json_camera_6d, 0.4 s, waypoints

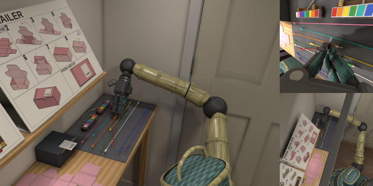R -114 88 1307, -23 97 -8, 40 17 90, 7. Base. Camera 763, 6 -87 -48
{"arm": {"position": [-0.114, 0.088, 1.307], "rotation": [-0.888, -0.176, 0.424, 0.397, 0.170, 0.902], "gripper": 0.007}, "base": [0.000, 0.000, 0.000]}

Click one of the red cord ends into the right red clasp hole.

{"arm": {"position": [-0.144, 0.089, 1.328], "rotation": [-0.974, -0.082, 0.213, 0.190, 0.224, 0.956], "gripper": 0.008}, "base": [0.000, 0.000, 0.000]}
